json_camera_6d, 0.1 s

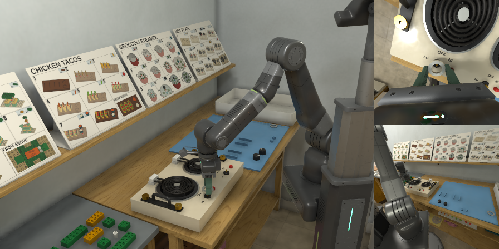R 77 231 1303, 3 92 39, -4 -39 92, 43. Base. Camera 830, -3 -92 -39
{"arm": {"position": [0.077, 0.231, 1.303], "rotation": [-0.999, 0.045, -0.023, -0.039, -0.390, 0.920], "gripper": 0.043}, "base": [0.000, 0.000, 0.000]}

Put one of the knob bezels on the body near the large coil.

{"arm": {"position": [0.077, 0.234, 1.304], "rotation": [-0.999, 0.045, -0.023, -0.039, -0.390, 0.920], "gripper": 0.033}, "base": [0.000, 0.000, 0.000]}
